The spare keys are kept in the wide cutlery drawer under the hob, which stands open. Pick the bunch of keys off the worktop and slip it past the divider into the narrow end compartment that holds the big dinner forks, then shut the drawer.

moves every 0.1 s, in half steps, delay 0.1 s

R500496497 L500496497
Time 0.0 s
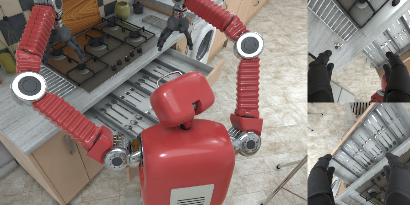C546 R531640477500600500401500485126t518426647i518574647m482574647r482426647e593608430 L411643449500600500599500515126t518574647i518426647m482426647r482574647e408622377

L495500494t500496500i500504500m500504500r500496500
L485506492500502500500t500493500i500508500m500508500r500492500
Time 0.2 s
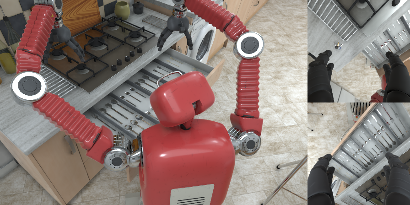C546 R531640477500600500401500485126t518426647i518574647m482574647r482426647e593608430 L410644449500600500599500515126t518573647i518427647m482427647r482573647e408622376

L471514485500504500500t500490500i500510500m500510500r500490500
L462522480498504501500t500490500i500510500m500510500r500490500
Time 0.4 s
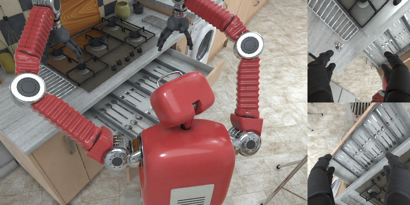C546 R531640477500600500401500485126t518426647i518574647m482574647r482426647e593608430 L407645448500600500599500513117t518567647i518434647m482434647r482566647e406624375

L457528477498506501500t500491500i500510500m500510500r500490500
L455532478500506503500t500493500i500511500m500511500r500489500
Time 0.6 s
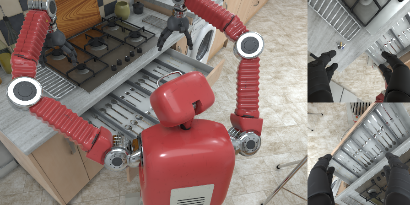C546 R531640477500600500401500485126t518426647i518574647m482574647r482426647e593608430 L403649445500600499599500511105t518560647i518440647m482440647r482560647e404627373

L453534479500506503500t500495500i500511500m500511500r500489500
L460530481500506500500t500495500i500511500m500511500r500489500
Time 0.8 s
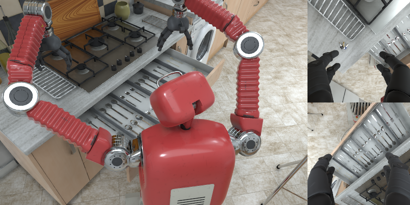C546 R531640477500600500401500485126t518426647i518574647m482574647r482426647e593608430 L397653443499600499600501509094t518557647i518447647m482447647r482553647e401631371

L481514490t500494500i500511500m500511500r500489500
R502498499 Lt500493500i500511500m500511500r500489500
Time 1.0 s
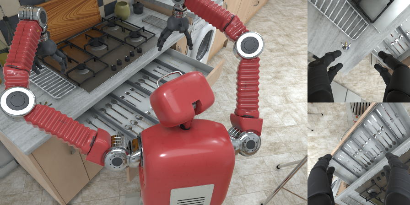C546 R531640477500600500401500485126t518426647i518574647m482574647r482426647e593608430 L395655442500600499600500508085t518553647i518453647m482453647r482547647e399633369

L502496499t500492500i500511500m500511500r500489500
Lt500491500i500505500m500505500r500495500
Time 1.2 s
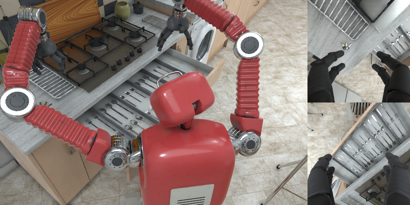C546 R531640477500600500401500485126t518426647i518574647m482574647r482426647e593608430 L395655442499600499600501508073t518548647i518459647m482459647r482541647e399633369

Lt500491500i500505500m500505500r500495500
Lt500491500
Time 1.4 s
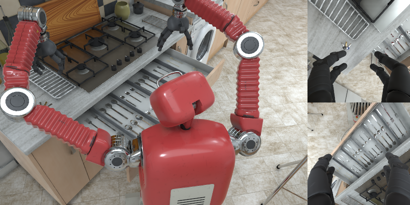C546 R531640477500600500401500485126t518426647i518574647m482574647r482426647e593608430 L395655442499600499600501508065t518543647i518462647m482462647r482538647e399633369

Lt500500499i500504500m500504500r500496500
Lt500497499i500509498m500509498r500491498
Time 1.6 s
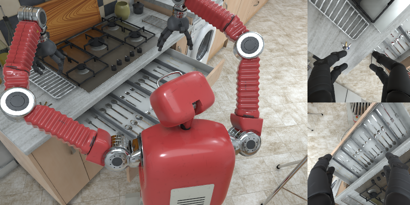C546 R531640477500600500401500485126t518426647i518574647m482574647r482426647e593608430 L395655442499600499600501508059t518539647i518464647m482464647r482536647e399633369

L497500497t500498500i500500499m500500499r500500499
L487510490500502503500i500502500m500502500r500498500
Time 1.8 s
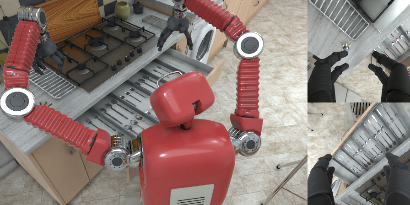C546 R531640477500600500401500485126t518426647i518574647m482574647r482426647e593608430 L395655442499600499600501508054t518538646i518468646m482468646r482532646e399633369

L469526482500504503500t500498500i500496501m500496501r500504501
L454542473498506501500i500497501m500497501r500503501
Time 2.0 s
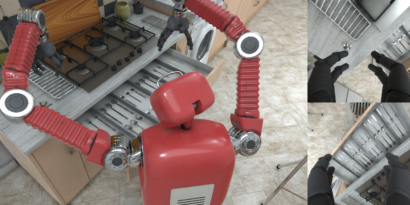C546 R531640477500600500401500485126t518426647i518574647m482574647r482426647e593608430 L393657441498600499600502507054t518537647i518467646m482467646r482533646e399634369

L444558468498508501500t500499500
L444574468497510503500
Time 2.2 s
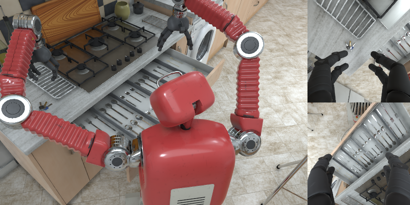C546 R531640477500600500401500485126t518426647i518574647m482574647r482426647e593608430 L385665437498600498600502503056t518536646i518465647m482465647r482535647e395641364

L447584471497510503500e470580473
L457588477500508503500e472586476
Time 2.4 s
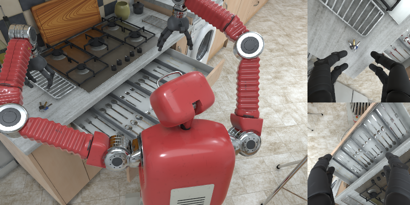C546 R531640477500600500401500485126t518426647i518574647m482574647r482426647e593608430 L380674434497600497600503499056t518536647i518464647m482464647r482536647e391649362

L465594480500508503500e478580477
L478582487498508504500e486562480
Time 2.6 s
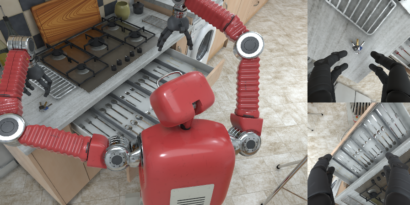C546 R531640477500600500401500485126t518426647i518574647m482574647r482426647e593608430 L375685432496600497600504496056t518536647i518464647m482464647r482536647e389658359

L488570489497508503500
L495552494
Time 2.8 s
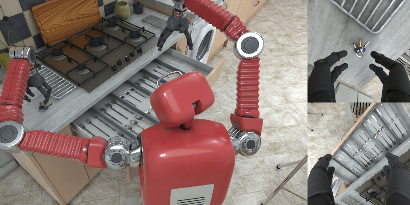C546 R531640477500600500401500485126t518426647i518574647m482574647r482426647e593608430 L374693431494600496600505493056t518536647i518464647m482464647r482536647e388663357

L499536498500502500500
L500516497
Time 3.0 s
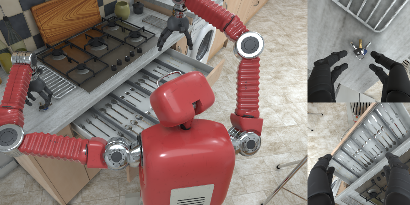C546 R531640477500600500401500485126t518426647i518574647m482574647r482426647e593608430 L374698431494600496600505492056t518536647i518464647m482464647r482536647e388665356

hold
hold
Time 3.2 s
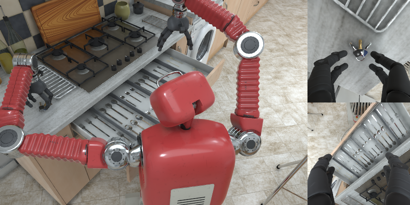C546 R531640477500600500401500485126t518426647i518574647m482574647r482426647e593608430 L374699431494600496600505492056t518536647i518464647m482464647r482536647e388665356

hold
hold
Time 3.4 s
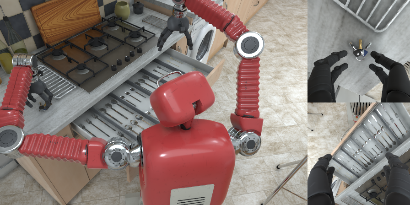C546 R531640477500600500401500485126t518426647i518574647m482574647r482426647e593608430 L374698431494600496600505492056t518536647i518464647m482464647r482536647e388665356

hold
L502494499
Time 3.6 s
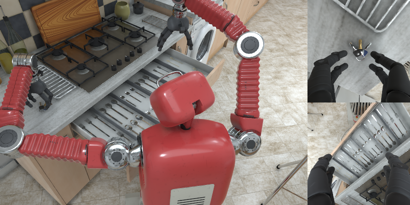C546 R531640477500600500401500485126t518426647i518574647m482574647r482426647e593608430 L374698431494600496600505492056t518536647i518464647m482464647r482536647e388665356

hold
hold
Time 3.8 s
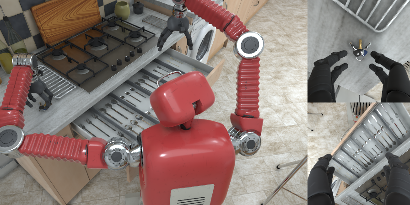C546 R531640477500600500401500485126t518426647i518574647m482574647r482426647e593608430 L374698431494600496600505492056t518536647i518464647m482464647r482536647e388665356

hold
L500500497
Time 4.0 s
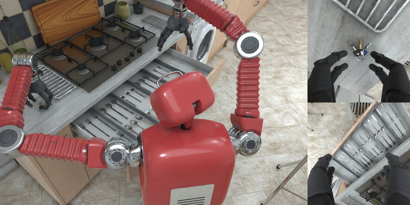C546 R531640477500600500401500485126t518426647i518574647m482574647r482426647e593608430 L374698431494600496600505492056t518536647i518464647m482464647r482536647e388665356

L500504497
L500508497
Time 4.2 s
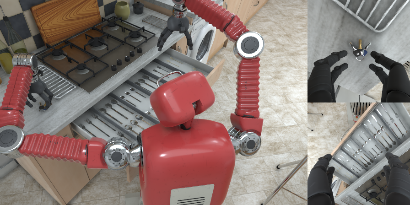C546 R531640477500600500401500485126t518426647i518574647m482574647r482426647e593608430 L374698431494600496600505492056t518536647i518464647m482464647r482536647e388665356

L502508499
L502508499503500500500
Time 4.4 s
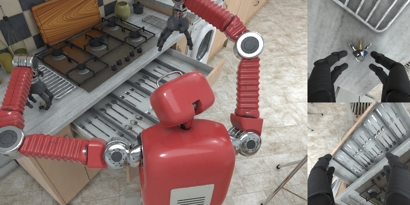C546 R531640477500600500401500485126t518426647i518574647m482574647r482426647e593608430 L374700431494600496600505492056t518536647i518464647m482464647r482536647e387666356

L500508497
L499508498
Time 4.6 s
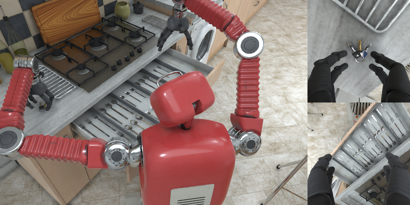C546 R531640477500600500401500485126t518426647i518574647m482574647r482426647e593608430 L374701431494600497600506492056t518536647i518464647m482464647r482536647e387667355

L500508500
L502506499
